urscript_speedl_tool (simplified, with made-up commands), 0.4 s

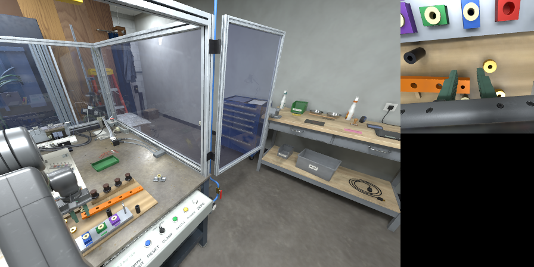R -541 635 465, 0 100 -1, -67 0 -74, 32. Base. Camera 707, 0 42 91, 100 0 0

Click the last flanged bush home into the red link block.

speedl(in_tool([-0.188, -0.027, 0.029, 0.00, 0.00, 0.00]), a=5)
rq_move(161)
set_base([0.000, 0.000, 0.000])
